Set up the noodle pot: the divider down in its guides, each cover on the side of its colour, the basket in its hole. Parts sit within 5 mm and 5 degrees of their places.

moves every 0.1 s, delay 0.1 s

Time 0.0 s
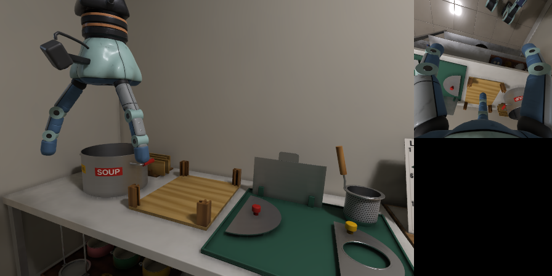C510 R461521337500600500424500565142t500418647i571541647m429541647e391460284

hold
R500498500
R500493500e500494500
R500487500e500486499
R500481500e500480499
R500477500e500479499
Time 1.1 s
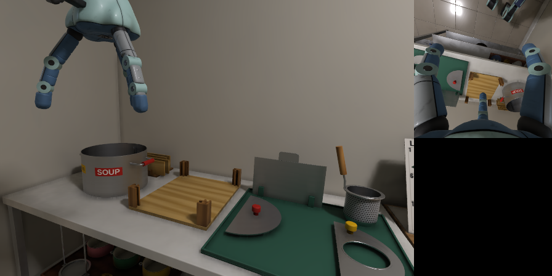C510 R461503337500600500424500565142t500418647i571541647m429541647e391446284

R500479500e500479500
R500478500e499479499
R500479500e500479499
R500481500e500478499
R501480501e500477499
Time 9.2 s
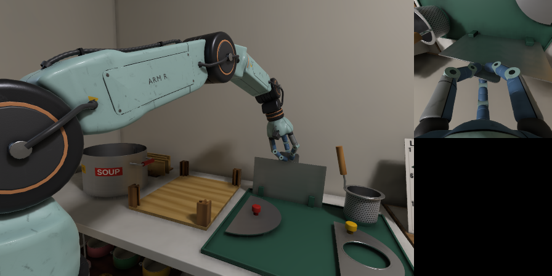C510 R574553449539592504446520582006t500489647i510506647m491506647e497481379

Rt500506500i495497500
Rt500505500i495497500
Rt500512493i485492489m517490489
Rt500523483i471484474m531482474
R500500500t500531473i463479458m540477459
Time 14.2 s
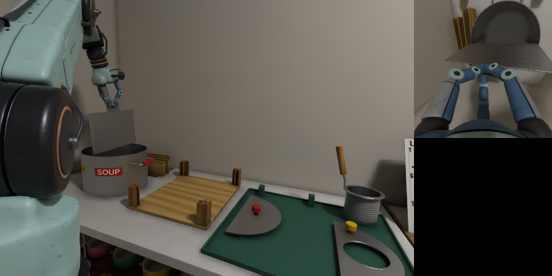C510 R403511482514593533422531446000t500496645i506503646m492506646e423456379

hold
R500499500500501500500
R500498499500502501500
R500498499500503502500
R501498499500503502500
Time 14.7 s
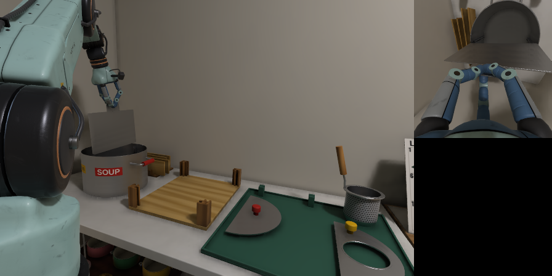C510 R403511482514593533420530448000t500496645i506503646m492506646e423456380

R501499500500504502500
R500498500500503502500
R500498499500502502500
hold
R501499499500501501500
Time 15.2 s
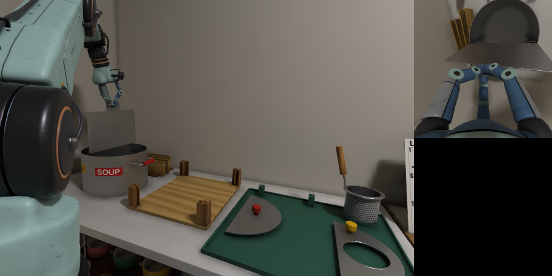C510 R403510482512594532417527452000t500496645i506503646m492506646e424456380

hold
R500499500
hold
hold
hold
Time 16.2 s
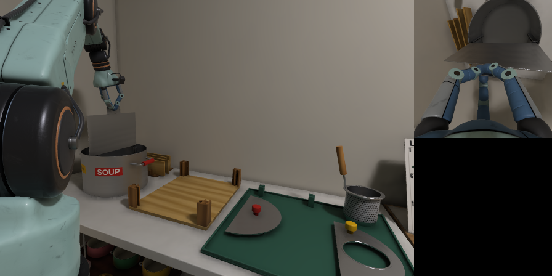C510 R404514482511594532416526453000t500496645i506503646m492506646e425456379

R500508500
R500504500
R500501500
hold
hold
R500508500499500500500
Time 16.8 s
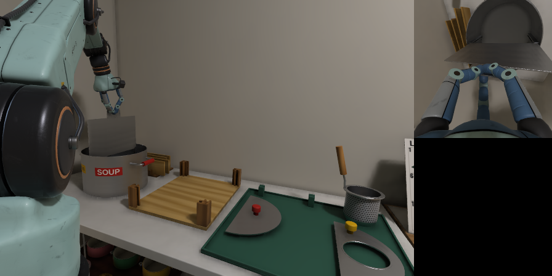C510 R403517482511594532416526452000t500496645i506503646m492506646e425456379

R500519500
R500530500
R500536500
R500541500
R500543500
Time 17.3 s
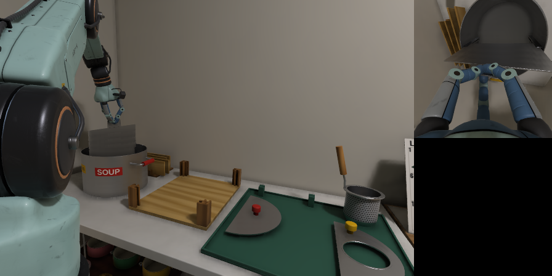C510 R403530482511594531416526452000t500496645i506503646m492506646e424458381

R501540499
R501534499
R500523499
R500514500t500522484i471483473m531481473
R500507500t500508495i489494493m512493493
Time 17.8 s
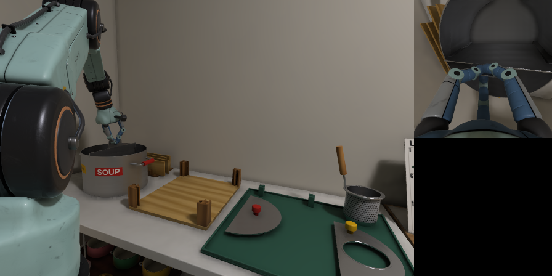C510 R404550482511594531416526452000t500496645i506503646m492506646e424462384

Rt500499500i501500500m499500500
Rt500497500i503502500m498501500
Rt500496500i504503500m496502500
Rt500490500i508505500m492504499
Rt500490501i507505500m491504499
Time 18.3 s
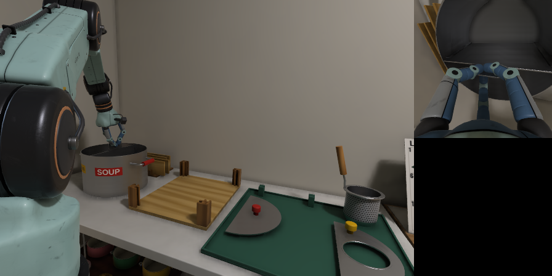C510 R404551482511594532416526452004t500492645i509504646m489508647e424463385

Rt500492501m495502499
Rt500496501m499500500
hold
hold
hold
R500490500t500491500i508504500m493504500
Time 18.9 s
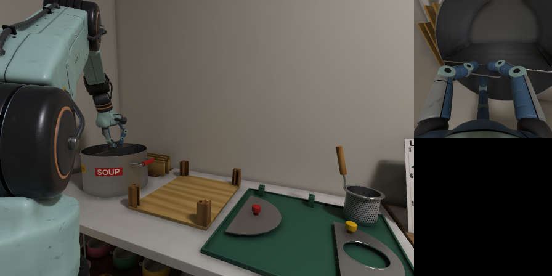C510 R404551482511594531416526452021t500482646i516509646m483510646e424463385

R501479499
R503475498t500493500
R508477496499500501500
R522483489499501501500
R537488482499502501500
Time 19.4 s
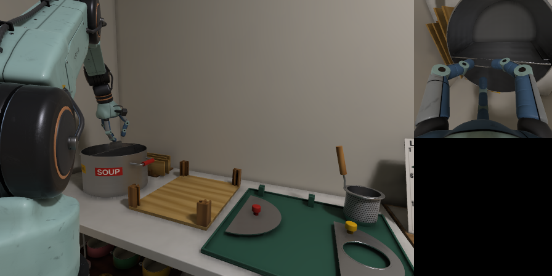C510 R405542481510594531416525452037t500473647i523513646m477514646e425459382

R549493476498503501500
R556497472498503501500
R558500471498503501500
R558502471497504501500
R559503471497504501500
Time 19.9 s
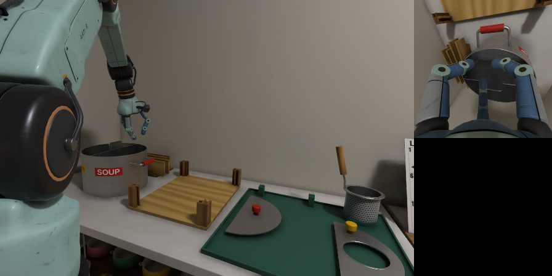C510 R432539470510595528413522456038t500473647i524513646m476514646e439445372

R558504471497504501500
R559506470497505501500
R558507471497505501500
R558507471497505501500
R557507472497504501500
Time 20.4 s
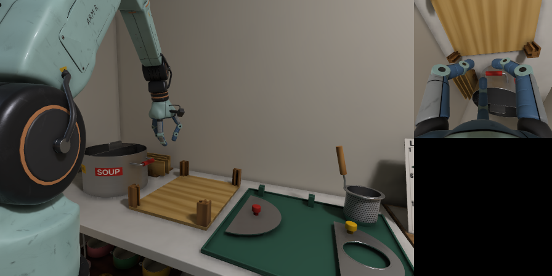C510 R465541455510597523409518462038t500473647i524513646m476514646e452438364

R559507472497504501500
R558509472497505501500
R559510471497505500500
R559510471496505500500
R559509471496505501500
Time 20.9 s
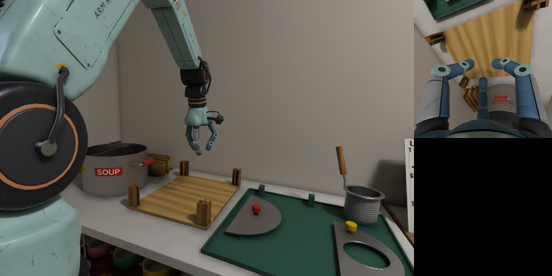C510 R497546440509598517406514469038t500473647i524513646m476514646e465438360

R558510472497505501500
R558511471497505500500
R558511472497505500500
R557512472497505500500
R558513471497505500500
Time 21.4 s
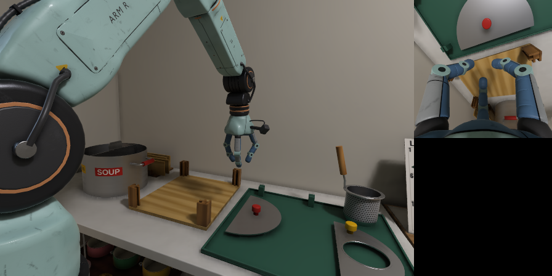C510 R530551426508599510403511477038t500473647i524513646m476514646e480443359

R558513471497505500500
R558514472497505500500
R557515472498504500500
R557516473498504499500
R557516473498504499500
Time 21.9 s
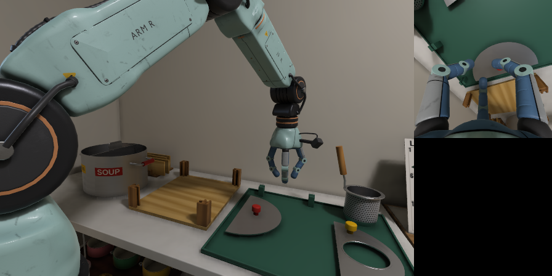C510 R562559411508600505401508485038t500473647i524513646m476514646e498455358

R557518472498504500500
R554521473498504500500
R552523474498503499500
R542524480498502499500
R530524486499502499500
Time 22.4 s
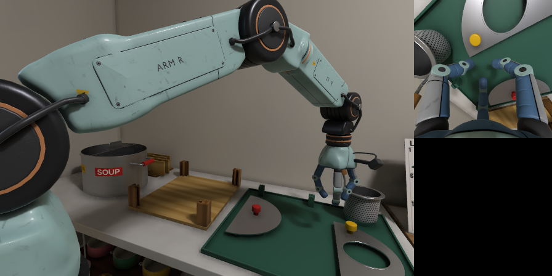C510 R593570397507600500401507492038t500473647i524513646m476514646e517477355

R516520492
R505514498
R500507501
hold
hold
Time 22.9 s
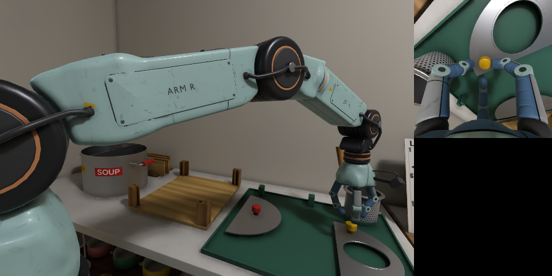C510 R601579393508600499401508494038t500473647i524513646m476514646e523490354

hold
hold
R499504499
R498510499
R499514499
R500516500t500505500i496498500m504498500
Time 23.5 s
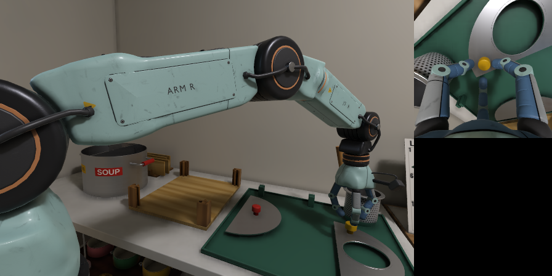C510 R601581393508600499401508494038t500473647i524513646m476514646e523490354

R500514500
R499510500t500505500
R500504500t500505500i496498500m504497500
Rt500505500i496498500
Rt500505500m504497500
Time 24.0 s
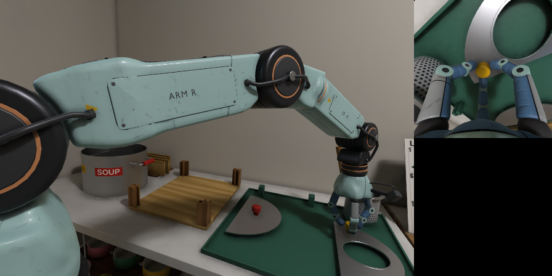C510 R600587393508600499401508494028t500479647i520511646m480512646e524493355

Rt500499500i501500500m504498500
Rt500507497i492495496m508495496
R500501500t500520489i476486485m523487485
Rt500526485i469483479m528484479
Rt500524486
R500498500499500500500t500523487m527484481
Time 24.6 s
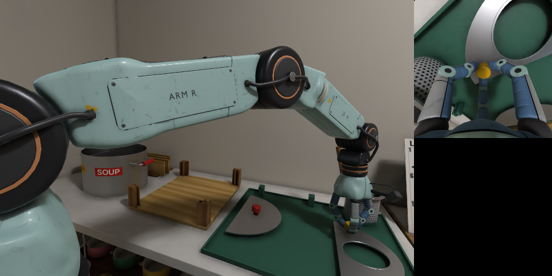C510 R600587393508600499401508494021t500483646i517510646m484510645e524493355

R500491501495500501500i472484480
R499482502492500503500
R491477504
R480473507
R465470513499500500500t500526484i468482476m530482477
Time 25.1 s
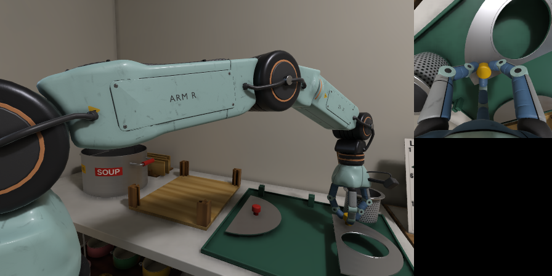C510 R598580394506599492400505493021t500483646i517510646m484510645e523494357

R454471518t500529482i465480472m533480473
R449473520t500531480i462479468m536478469
R448475520
R447477520
R446478520i463478468
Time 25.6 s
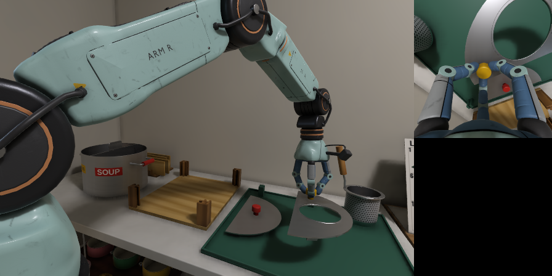C510 R572565403507599492400506493020t500484645i517510646m484510645e507466360

R445478521
R446479521499502501500
R446480522499510501500
R446481522500518501500
R445482522500522501500
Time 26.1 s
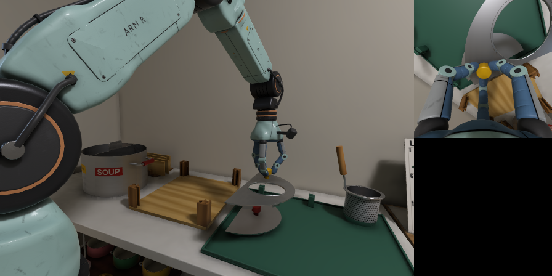C510 R542554413506599491400506503020t500483645i517510646m484510645e489450361

R445482522500525502500
R445482522499527502500
R445483522499528501500
R444483523500530501500
R444483523500532501500
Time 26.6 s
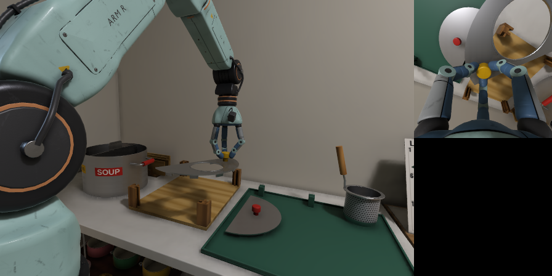C510 R511544424501599490413506549020t500483645i517510646m484510645e475443362

R444484522500533501500
R444485522500533501500
R444486522500534502500
R445486522500534502500
R445487522500535501500
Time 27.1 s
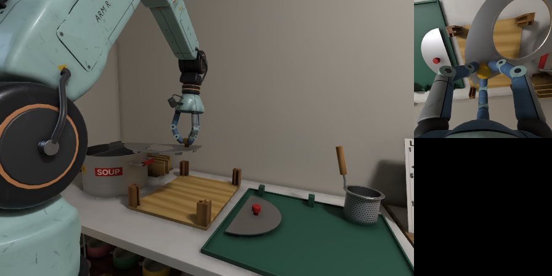C510 R480536434495600492458505591020t500483645i517510646m484510645e462439362

R445487522500535501500
R444488523500535501500
R443489523500535501500
R444490522501535501500
R443490522501535501500
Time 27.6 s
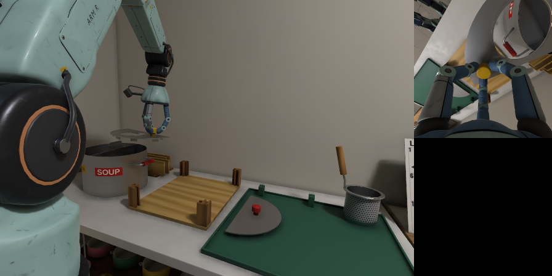C510 R449530445491600496522505597020t500483645i517510646m484510645e452439365

R443492522501534501500
R443493523501533501500
R443494523501532501500
R443496523500531501500
R442499523500530501500
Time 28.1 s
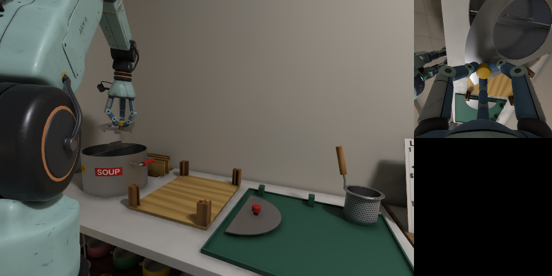C510 R417526456491600503574505567020t500483645i517510646m484510645e439443370

R443503523501528500500
R445509522501526500500
R448516520501525501500
R461524516501520500500
R475528510501515500500
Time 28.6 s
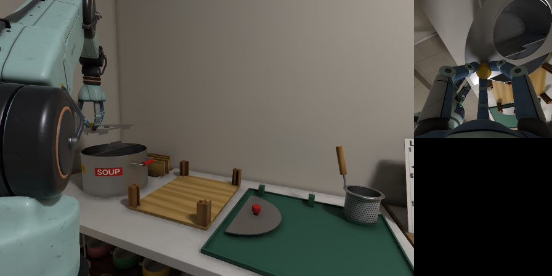C510 R387531467493600506597505523020t500483645i517510646m484510645e423457380

R488523505501509501500
R497515502
R501508500501501500500
hold
hold
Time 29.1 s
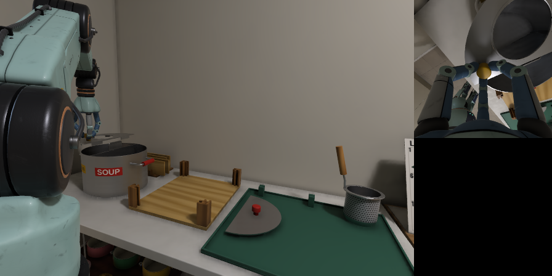C510 R382541468494600507599505512020t500483645i517510646m484510645e418464384

R500499500501500500500
hold
hold
R503506500
R505513499499499499500
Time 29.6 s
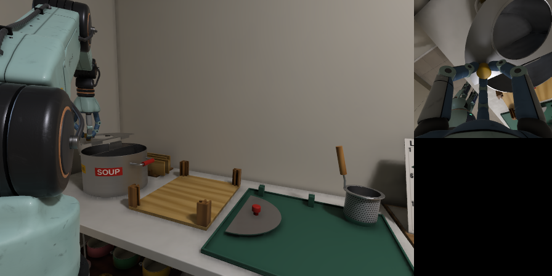C510 R382541468494600508599505512020t500483645i517510646m484510645e419464384

R506515499
R505513499500500500500
R503511499
R500510499
R499509499
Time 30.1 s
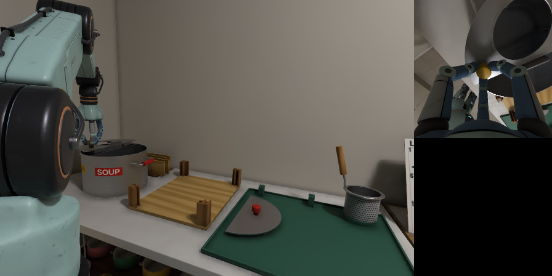C510 R385548468494600506599505512020t500483645i517510646m484510645e419465385

R500508500500500500500t500523486i469482477m529482478
Rt500508496i488493494m511493494
R500501500500500500500t500499500i501500500m500501500
Rt500497500i503502500m498502500
Rt500496500i504502500m496503500
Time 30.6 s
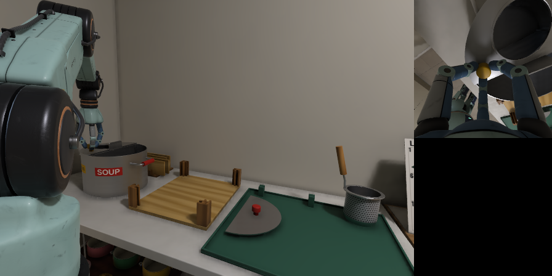C510 R385551468494600506599505512024t500481646i518511646m483510646e419466385

R500501500t500491500i506504500m493504500
Ri506503500
Ri503502501m496502501
R500498500
R500489500t500500501
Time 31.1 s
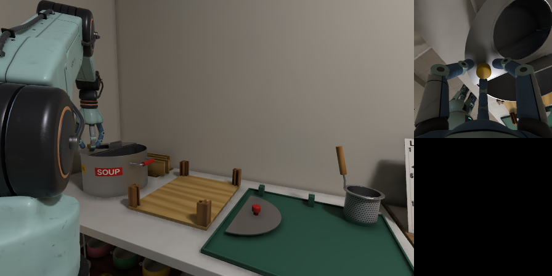C510 R385551468494600506599505512040t500472646i525514647m476514646e419466385

R501481500t500499501i499499500
R507478497t500504499i493496497m506496498
R516480494t500501500i499499500m501499500
R532485488
R547491482499501499500
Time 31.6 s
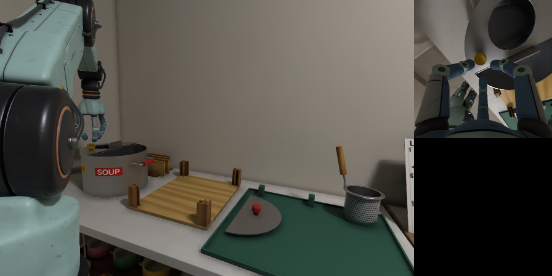C510 R390542466494600506599505512034t500474646i521512646m479513646e422461383

R556496478
R561500477
R562503476m499500500
R562506476498501499500
R562507476
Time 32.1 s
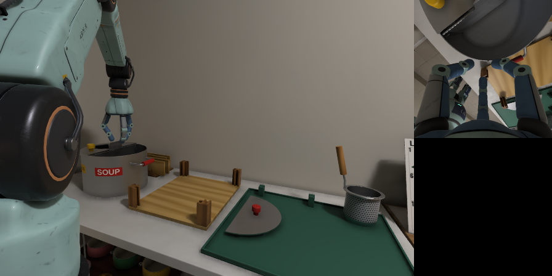C510 R422541455495600506599504511037t500473647i523513647m477513646e437446373

R561508478
R562509477499501499500
R561510477
R560511477499500498500
R561512477498501498500
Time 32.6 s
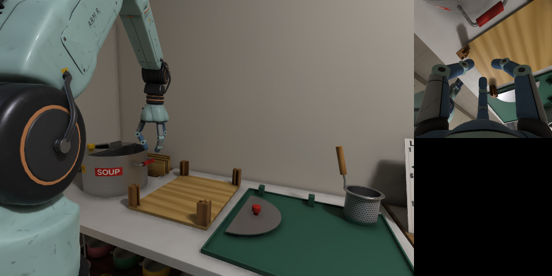C510 R456546444496600504599504510037t500473647i523513647m477513647e451440366

R560513477
R561514477
R561514477499500499500
R559515478499501498500
R559517478499501498500
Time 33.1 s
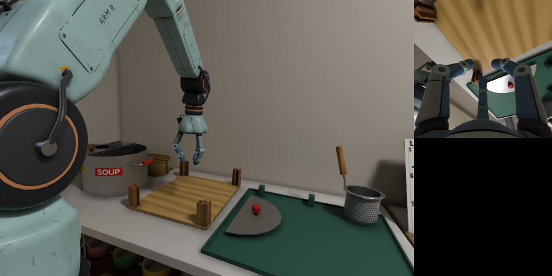C510 R490554432497600502600503509037t500473647i523513647m477513647e465441364

R559518478
R560519478499500499500
R558520478499501499500
R556523479499501498500
R553526480
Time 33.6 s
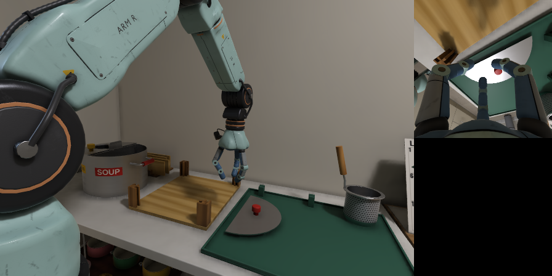C510 R526565420499600500600501507037t500473647i523513647m477513647e484450365

R543528484
R529527490
R514521495
R504514499
R500507500
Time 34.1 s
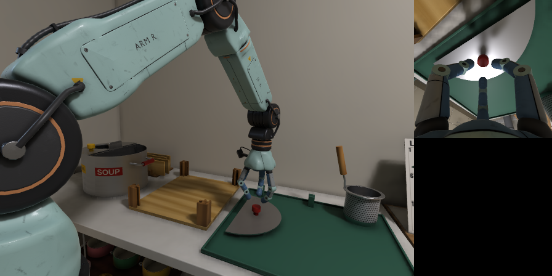C510 R540577416499600500600501507037t500473647i523513647m477513647e494458366

hold
hold
R500500500
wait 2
R500505499
R499510499500501500500
R500514499
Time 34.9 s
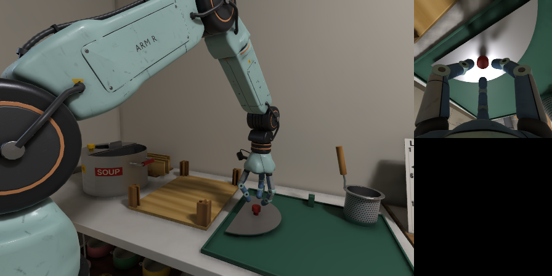C510 R540579416500600500600500507037t500473647i523513647m477513647e494460367

R500516500t500505500i495497500m504498500
R500514500
R500510500t500505500i495497500m504498500
Rt500505500i495497500m504498500
R500501500t500505500i499500500m504498500
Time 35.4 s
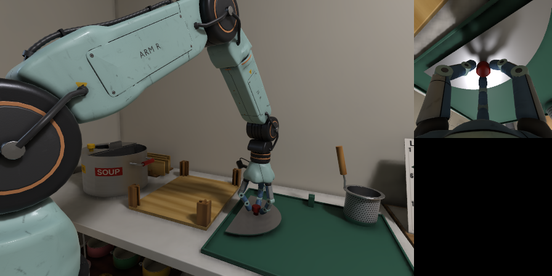C510 R539586415500600500600500506029t500478647i519511647m480512647e496464369

Rt500505500m504498500
Rt500500499i500500499m504497500
Rt500507497i488493495m508495496
Rt500520489i473484483m523486484
Rt500526486i468481477m529483478
Ri470482478m528484479
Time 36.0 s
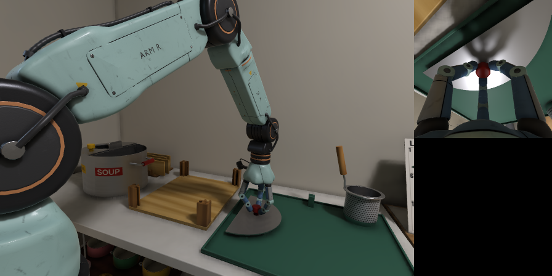C510 R539587415500600500600500506021t500481646i516510646m484509646e496464369

R500498500t500525486i469481478m529484479
R500489500t500525485i469481476m529483478
R499477500t500526485i468480476
R494462503t500527484i468480475m530482476
R487450507499499499500t500529482i465478471m533480473
R478447512t500532479i462477466m536479468
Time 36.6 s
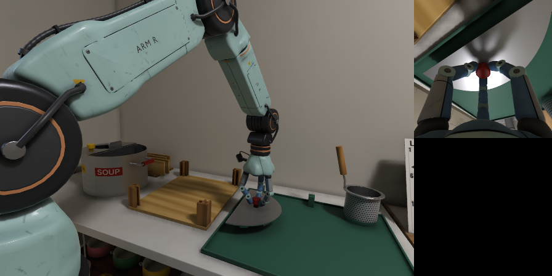C510 R538578416500600500600500506020t500482646i516510646m484509646e493458366

R469450517
R462457520
R457462523i462476466
R454468525500499501500
R451471528
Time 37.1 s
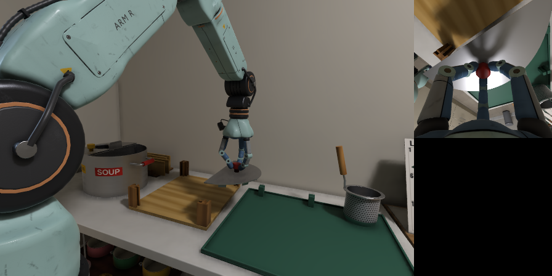C510 R521553425501600499600499507020t500482646i516510646m485510646e479445362

R450476528500499500500
R449479528
R448482528
R447484529
R447487530500499500500
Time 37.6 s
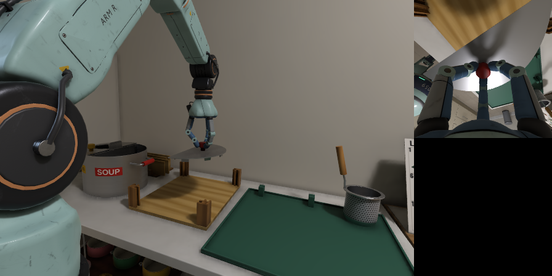C510 R493540439501600499600499509020t500482646i516510646m485510646e465441364

R446489530
R446491530
R447492530
R446494530500499501500
R447496529
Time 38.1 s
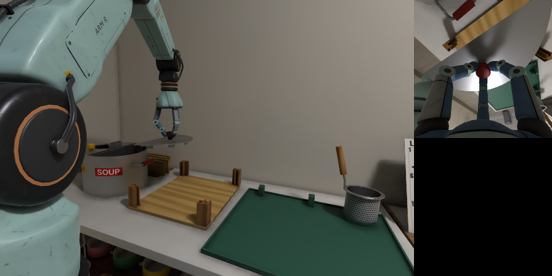C510 R460534456502600499600498510020t500482646i516510646m485510646e451447374

R446498530
R446500530501499500500
R446503529
R449505528
R458510524
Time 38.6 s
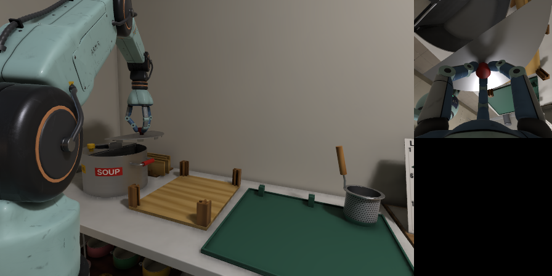C510 R432534469502600499599498511020t500482646i516510646m485510646e440458384

R468513518
R483513509
R495511503m536478468
R500505500
hold
